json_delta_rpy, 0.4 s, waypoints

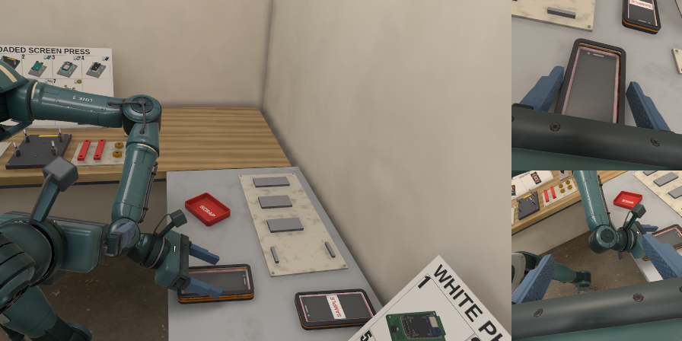R 434 -72 283, -15 86 -48, 99 13 -8, 110. L 576 104 38, 81 25 -53, 30 -96 -1, 81. Camera 703 -433 625, -9 86 -51, 98 16 8

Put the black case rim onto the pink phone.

{"right": {"position": {"x": -0.1, "y": -0.1, "z": 0.0}}, "left": {"position": {"x": 0.1, "y": 0.9, "z": -7.0}, "rotation": {"roll": 0.0, "pitch": 0.0, "yaw": 0.5}, "grip": 0.64}}
